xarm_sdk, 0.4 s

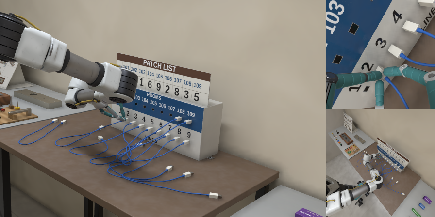R 702 60 85, 79 0 -61, -61 -2 -79, 8, tips 0 -4 196, 12 5 198, -13 5 199. Base. Camera -512 -1253 646, 72 64 -28, 68 -73 7
arm.set_servo_cartesian([702.1, 59.7, 84.6, -127.8, -0.8, -89.5])
arm.set_gripper_position(37)
arm.move_thumb(0.0, -3.9, 196.4)
arm.move_index(11.6, 5.4, 198.5)
arm.move_middle(-12.9, 5.3, 198.6)
base.move(0.0, 0.0, 0.0)

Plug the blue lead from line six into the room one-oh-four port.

arm.set_servo_cartesian([661.3, 12.9, 154.5, -130.0, -0.4, -96.4])
arm.set_gripper_position(138)
arm.move_thumb(0.0, -19.8, 199.1)
arm.move_index(18.2, 10.0, 198.5)
arm.move_middle(-18.8, 9.9, 198.6)
base.move(-0.1, 0.0, 0.0)
